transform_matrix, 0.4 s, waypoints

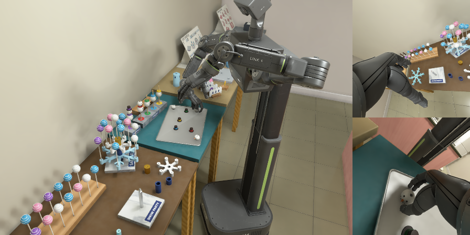R 228 -361 4, 0 0 -100, -71 70 0, 44, tips 13 11 104, 20 68 105, 5 68 105, -9 34 55, -18 32 50. L 427 375 532, 0 0 -100, -100 0 0, 81, tips 13 10 103, 18 -89 104, 3 -90 105, -11 -90 102, -24 -88 86. Base. Camera 638 1276 1058, -13 -82 -56, -99 16 0
right matrix: -0.701 -0.713 -0.003 0.228 -0.713 0.701 0.001 -0.361 0.001 0.003 -1.000 0.004; gripper: 0.044; thumb: 0.013 0.011 0.104; index: 0.020 0.068 0.105; middle: 0.005 0.068 0.105; ring: -0.009 0.034 0.055; little: -0.018 0.032 0.050
left matrix: 0.001 -1.000 -0.001 0.427 -1.000 -0.001 -0.001 0.375 0.001 0.001 -1.000 0.532; gripper: 0.081; thumb: 0.013 0.010 0.103; index: 0.018 -0.089 0.104; middle: 0.003 -0.090 0.105; ring: -0.011 -0.090 0.102; little: -0.024 -0.088 0.086
base: 0.000 0.000 0.000

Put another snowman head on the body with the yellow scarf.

right matrix: -0.701 -0.713 -0.003 0.228 -0.713 0.701 0.001 -0.361 0.002 0.003 -1.000 0.004; gripper: 0.024; thumb: 0.013 0.020 0.104; index: 0.020 0.059 0.105; middle: 0.005 0.059 0.105
